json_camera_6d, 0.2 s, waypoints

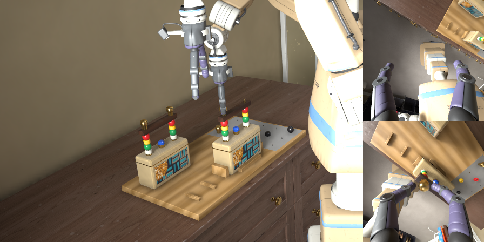R 135 -44 1621, 12 91 39, 4 -40 92, 32, tips 0 -25 146, 0 24 146. L 46 -92 1189, 12 91 39, 19 -40 89, 126, tips 0 75 146, 0 -74 147. Base. Camera 858, -12 -91 -39
{"right": {"position": [0.135, -0.044, 1.621], "rotation": [-0.992, 0.096, 0.085, 0.040, -0.396, 0.918], "gripper": 0.032, "thumb": [0.000, -0.025, 0.146], "index": [0.000, 0.024, 0.146]}, "left": {"position": [0.046, -0.092, 1.189], "rotation": [-0.974, 0.034, 0.223, 0.191, -0.404, 0.894], "gripper": 0.126, "thumb": [0.000, 0.075, 0.146], "index": [0.000, -0.074, 0.147]}, "base": [0.000, 0.000, 0.000]}

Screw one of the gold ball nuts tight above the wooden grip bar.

{"right": {"position": [0.136, -0.044, 1.621], "rotation": [-0.879, 0.282, -0.385, -0.461, -0.295, 0.837], "gripper": 0.031, "thumb": [0.000, -0.025, 0.145], "index": [0.000, 0.024, 0.146]}, "left": {"position": [0.045, -0.091, 1.189], "rotation": [-0.974, 0.033, 0.222, 0.190, -0.405, 0.894], "gripper": 0.126, "thumb": [0.000, 0.075, 0.146], "index": [0.000, -0.074, 0.147]}, "base": [0.001, 0.001, 0.001]}
